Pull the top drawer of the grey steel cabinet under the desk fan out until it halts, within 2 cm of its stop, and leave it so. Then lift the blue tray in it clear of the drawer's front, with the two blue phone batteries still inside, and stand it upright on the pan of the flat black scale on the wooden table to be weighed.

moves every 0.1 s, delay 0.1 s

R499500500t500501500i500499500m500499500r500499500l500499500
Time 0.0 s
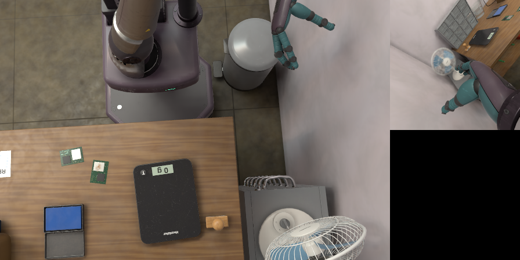C582 R565680325574523437433520429096t515488623i521606624m504606625r487607622l472604602e482620339

R500506496500499502500t500504501i500498501
R501515490499498505500t500511503i500495502m500496501r500496500l500497502
R502528482498496510500t500502501i500497501m500496500l500498501
R504540475497494514500t500501501m500499500r500499500l500501500
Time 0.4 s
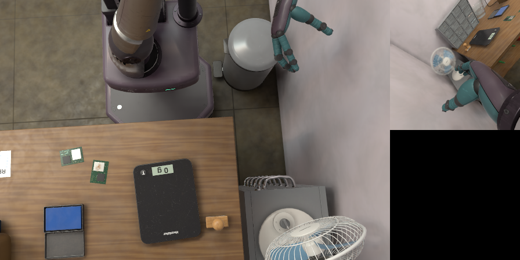C582 R566684323574526438433515427092t515495625i521601626m504603626r488603622l472602603e483621339

R505548471496493516500t500500499i500498499m500496499r500496500l500497502
R506553468496492518500t500503500i500500499m500496500r500495500l500498501
R506554467496492519500t500504500i500501499m500495500
R506555467496492519500t500504500i500502498m500495500r500495500l500498501
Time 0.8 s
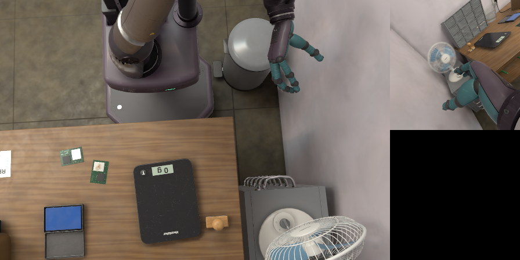C582 R568700314573537442438500422086t515496625i521596627m504599625r488599622l472599605e489623337

R506555468496492519500t500504500i500497498m500495500r500495500l500498501
R506555467496492519500t500504500i500504499m500495500r500495500l500497501
R506554468496492519500t500504500i500509498m500495500r500495500l500493503
R506554467496492519500t500504500m500495500r500495500l500498501e535525489
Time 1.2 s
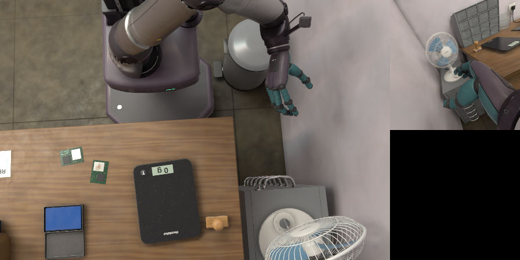C582 R571720302568550446448482417079t515501625i521596627m504593625r488593622l472596606e501629334

R506554468496491519500t500504500m500495500r500495500l500493502e535528489
R507555468496491519500t500504500m500495500r500495500l501497501e535531488
R507555468496492519500t500504500m500495500r500495500l500495501
R507555467496492518500t500504500m500495500r500495500l500494500
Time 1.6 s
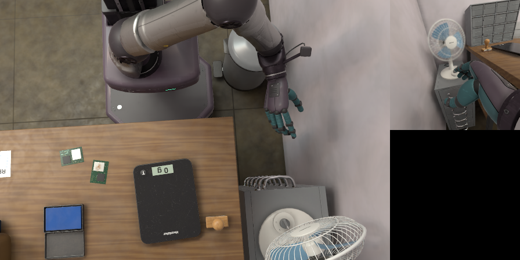C582 R573740291560562450463467413074t515505625i521602626m504587625r488587622l472590609e514639330

R507554467496492518500t500503500m500495500r500495500
R507555468496492518500t500504500m500495500r500495500l500495500
R507555468496492519500t500509500m500495500r500495500l500495500
R508555468496492519500t500510500m500495500r500495500l500494500
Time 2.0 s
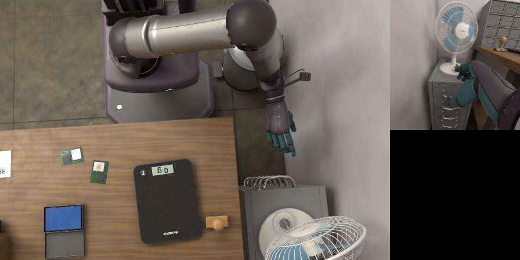C582 R576760279550572452479456413066t515510625i521602626m504581625r488581622l472583609e525652324

R507553469496492518500t500509500m500495500r500495500l500494500
R507551471496492517500t500503500m500495500r500495500l500495500
R506543475497493515500t500502500m500495500r500496500
R504533480497495511500t500500499i500501500m500499500r500509500l500509500e512530495
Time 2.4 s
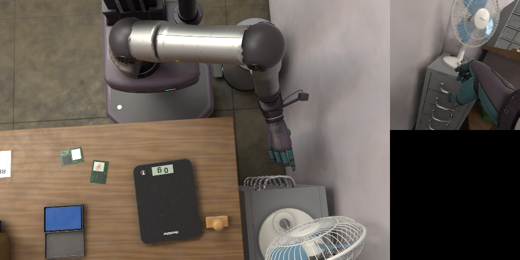C582 R579779269538579452498449414054t515519625i521602626m504575625r488575622l472576609e533667319

R503520488498497507500t501513497i500494501m500497499r500510500l500511500
R501510495t500502500i500497500m500499500r500497500l500498500
Ri500489499r500495500l500495500
Ri500491499
